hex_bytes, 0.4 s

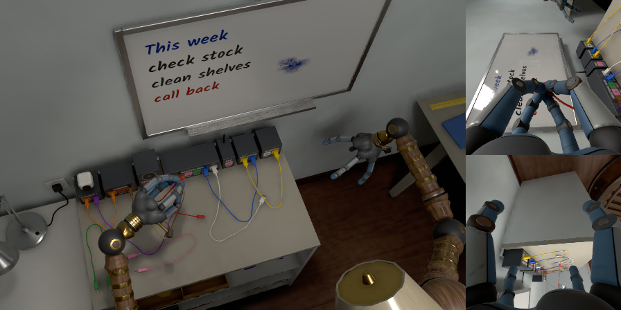R 531 1660 870, -50 86 -6, -52 -35 -77, 195, tips 0 -110 179, 109 0 179, 0 109 179, -109 0 179. L -124 1373 632, 67 3 74, 51 71 -49, 5, tips 0 16 177, 7 3 172, 0 -9 172, -14 -7 176. Base. Camera 1755, 4 88 47, 100 -4 0

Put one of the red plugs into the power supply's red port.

80080080080080080000080080080080080080080080080080080080049B96D53288462E7D2FFF800800800800800800800800800800800800800800800
